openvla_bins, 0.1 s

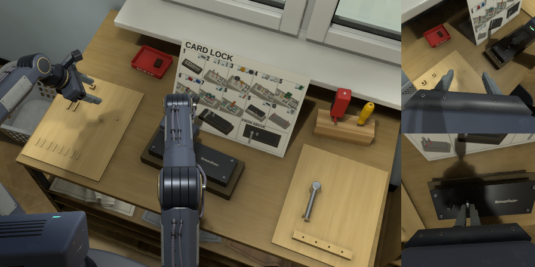R -63 34 1470, -1 49 87, 90 38 -20, 8. L -328 -130 1431, 51 21 83, 40 80 -44, 68. Base. Camera 1413, 1 -49 -87

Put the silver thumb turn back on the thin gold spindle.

128 129 130 128 128 128 0 128 128 128 128 128 128 159 128 128 128
